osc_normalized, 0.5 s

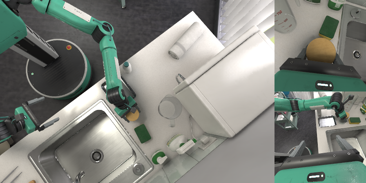R 566 16 266, 2 75 -66, 100 2 5, 110. L 817 300 53, 59 3 -81, 6 -100 1, 72. Camera 847 305 1162, -11 9 -99, 62 79 0

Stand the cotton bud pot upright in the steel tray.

[0.000, 0.000, 0.000, 0.000, 0.000, 0.000, -1.00, -0.001, -0.002, 0.216, 0.000, 0.000, 0.000, -0.22]
